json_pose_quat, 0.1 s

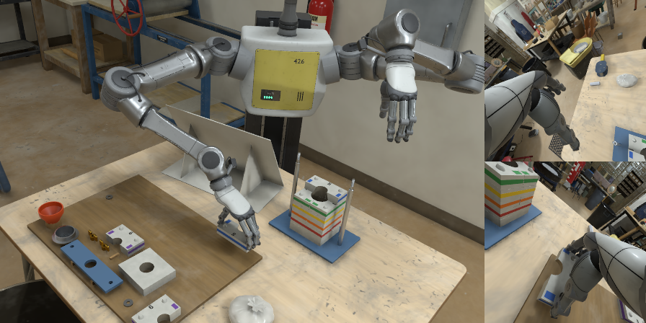R 588 -148 79, 0 0 -100, 69 72 0, 104, tips 8 -18 130, 26 115 134, 7 113 135, -11 114 131. L 621 193 464, 0 0 -100, -100 0 0, 104, tips 9 10 133, 25 -112 135, 6 -113 135, -11 -113 131. Base. Camera 1613 -205 953, -85 4 -52, 2 100 6
{"right": {"position": [0.588, -0.148, 0.079], "rotation": [0.002, 0.374, 0.927, 0.001], "gripper": 0.104, "thumb": [0.008, -0.018, 0.130], "index": [0.026, 0.115, 0.134], "middle": [0.007, 0.113, 0.135], "ring": [-0.011, 0.114, 0.131]}, "left": {"position": [0.621, 0.193, 0.464], "rotation": [0.000, 0.707, -0.707, -0.001], "gripper": 0.104, "thumb": [0.009, 0.010, 0.133], "index": [0.025, -0.112, 0.135], "middle": [0.006, -0.113, 0.135], "ring": [-0.011, -0.113, 0.131]}, "base": [0.000, 0.000, 0.000]}

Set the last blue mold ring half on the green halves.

{"right": {"position": [0.580, -0.107, 0.123], "rotation": [0.001, 0.374, 0.928, 0.000], "gripper": 0.100, "thumb": [0.006, -0.001, 0.132], "index": [0.024, 0.096, 0.139], "middle": [0.006, 0.100, 0.136], "ring": [-0.011, 0.111, 0.132]}, "left": {"position": [0.621, 0.193, 0.463], "rotation": [0.001, 0.707, -0.707, 0.000]}}
